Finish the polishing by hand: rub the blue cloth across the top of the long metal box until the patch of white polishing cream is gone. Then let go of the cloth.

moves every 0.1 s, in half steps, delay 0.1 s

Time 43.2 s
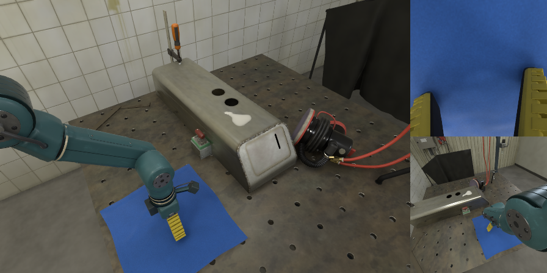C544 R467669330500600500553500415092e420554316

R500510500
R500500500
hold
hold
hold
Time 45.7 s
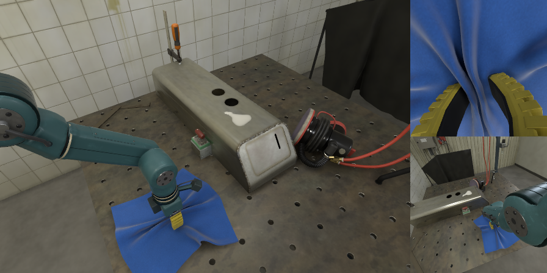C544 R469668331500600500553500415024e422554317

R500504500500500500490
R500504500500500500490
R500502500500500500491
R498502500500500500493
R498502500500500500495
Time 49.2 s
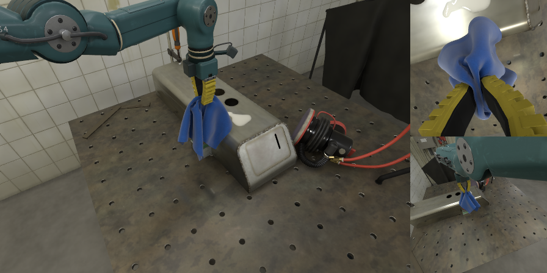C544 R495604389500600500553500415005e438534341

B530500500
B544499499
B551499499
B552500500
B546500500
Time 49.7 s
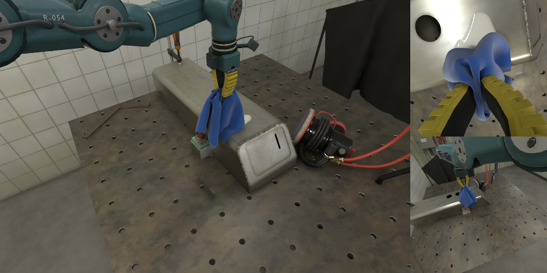C544 R512604399500600500553500415005e453534350

B535499500
B519499500
hold
hold
hold
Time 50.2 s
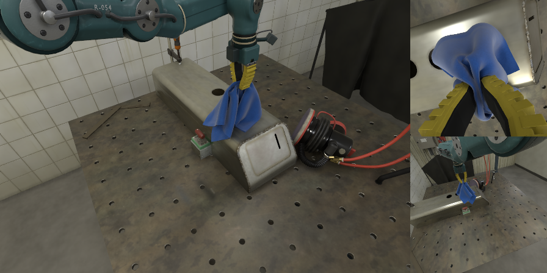C544 R523604406500600500553500415005e467534359

hold
hold
hold
R500520500
R500542500
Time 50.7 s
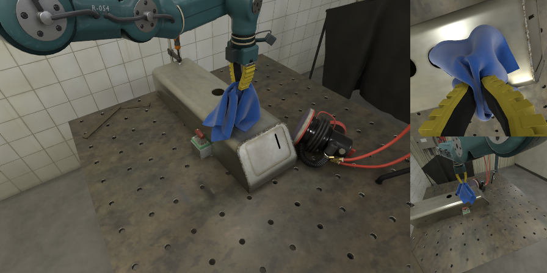C544 R523605405500600500553500415005e466534358

R500566500
R500578502
R500572500
R500556500
R500538500
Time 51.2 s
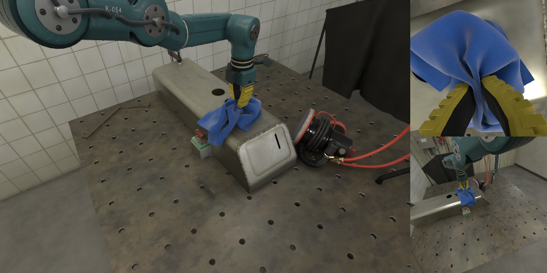C544 R523623406500600499553500415005e469538362

R500522500
R500510500
hold
hold
R498500502
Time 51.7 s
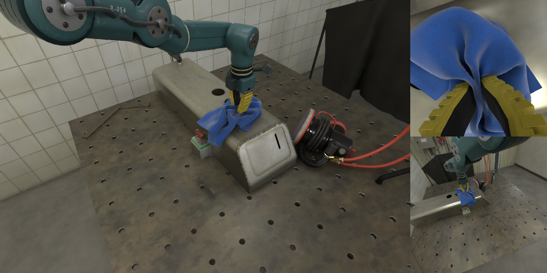C544 R523626406500600500553500415005e469539363

R493504515
R487510532
R478510547
R472510550
R468506533
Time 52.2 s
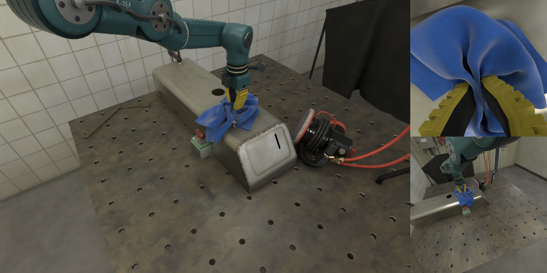C544 R519628413500600500553500415005e470538367

R470504507
R480506476
R495506457
R512508437
R530506428
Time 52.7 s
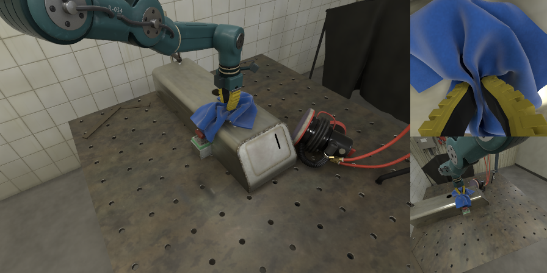C544 R516628409500600500553500415005e465540362

R542506426
R549508433
R551508449
R548506469
R535506494
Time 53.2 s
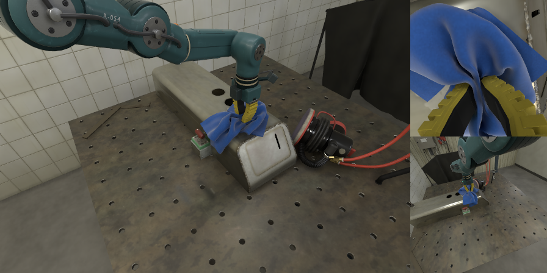C544 R528629396500600501553501415005e471540358

R522506516
R503506541
R486504559
R467504566
R455506566
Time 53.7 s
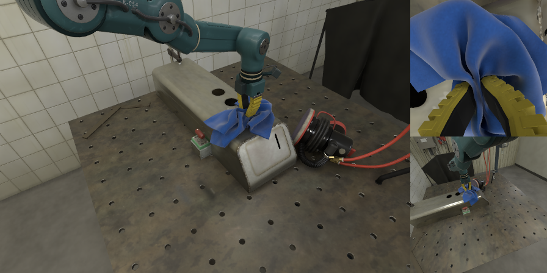C544 R529629405500600500553500415005e475538365

R446506556
R444506544
R450506518
R462506498
R477508470
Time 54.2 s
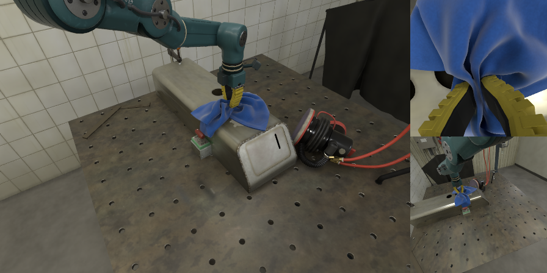C544 R516629417501600500553500415005e469538370

R494508452
R513510433
R530508426
R543508424
R549508433
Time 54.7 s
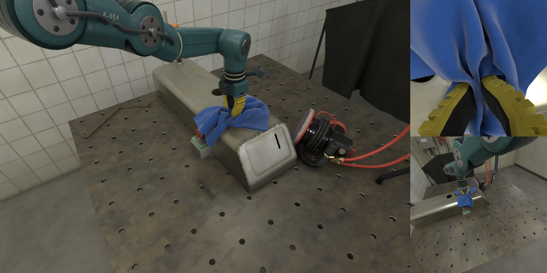C544 R519629403500600501553500415005e466541360

R551510449
R546510469
R533508495
R519506517
R502506541
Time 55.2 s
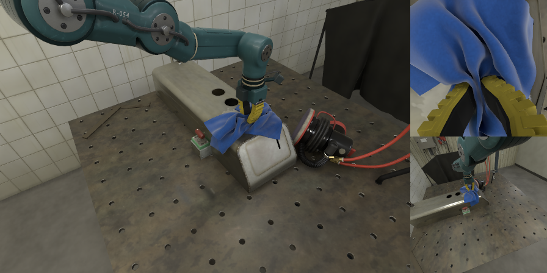C544 R531629397500600500553500415005e474539361

R483506558
R463506567
R451506565
R446506556
R445506540
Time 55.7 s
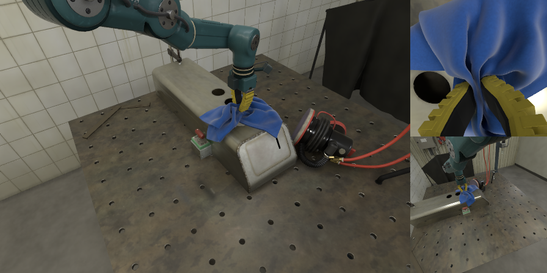C544 R522629414500600500553500415005e472537370

R451506516
R461508494
R481508469
R496508447
R515510430
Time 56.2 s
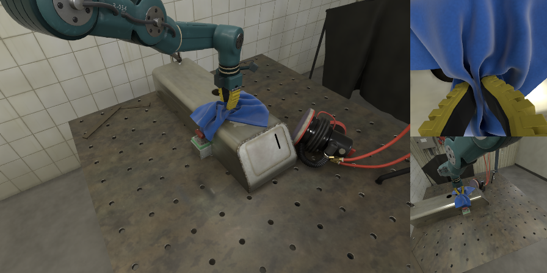C544 R515629412501600500553500415005e466541364

R531510424
R540508429
R538510441
R524510463
hold
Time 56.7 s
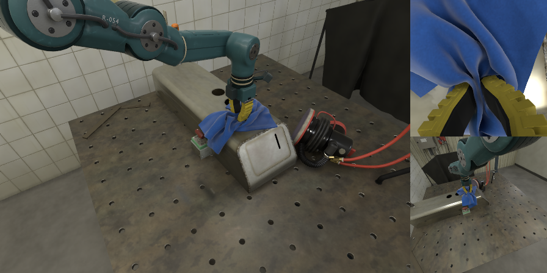C544 R524630398500600501553501415005e468542357

hold
R492490485
R488468476
R483446467
R482426461
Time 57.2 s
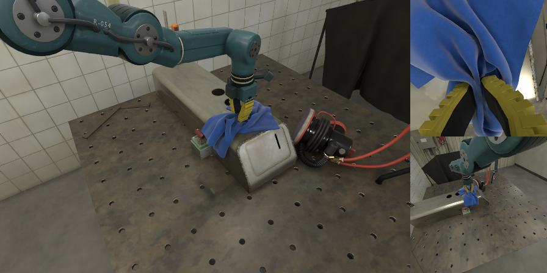C544 R522625395500600500553500415005e465543354

R470428445
R461438431
R454456420
R451474413
R448488409
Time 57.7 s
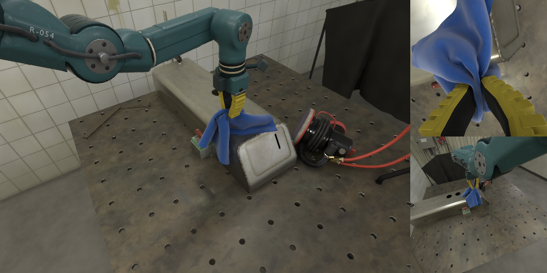C544 R511609375501600500553500415005e448541334

R448498407
R448508409
R450518411e435498449
R451528413
R451538415
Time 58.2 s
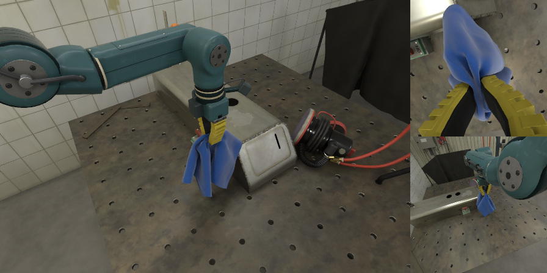C544 R497612351500600500553500415005e430540319

R454548420
R459558427498500500500
R464570437
R468582446
R478590460
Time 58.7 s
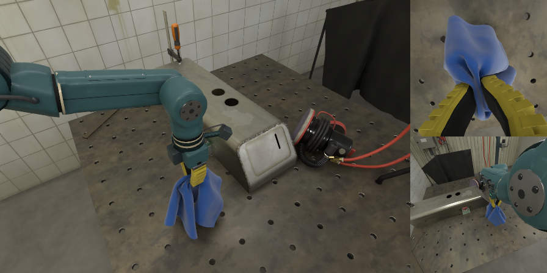C544 R486627334500600500553500415005e420539317

R486596473
R494594487
R499588496
R500574498
R500560498
